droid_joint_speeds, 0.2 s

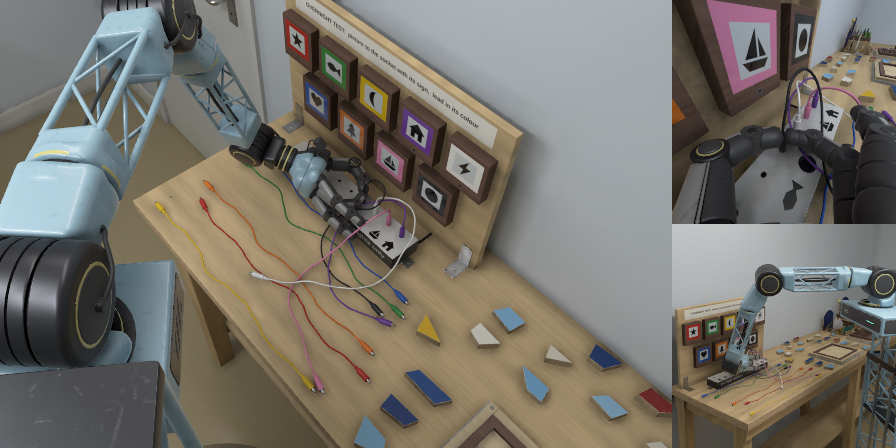R joints 9 85 -11 80 -68 67 -107, 587 -441 70, -38 -88 -29, -91 41 -1, 0, tips 0 -13 158, 30 95 176, 0 9 161, -30 95 176. Torso joints 820. Base. Camera -302 -284 1156, 60 -6 -80, -10 -99 0

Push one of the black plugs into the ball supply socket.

[0.01, 0.06, 0.00, -0.06, 0.00, -0.01, -0.01, 1.00, 0.000, 0.000, 0.000, 0.000, 0.000, 0.000, 0.000, 0.000, 0.000, 0.000, 0.000, 0.000, 0.000, 0.000, 0.000, 0.00]
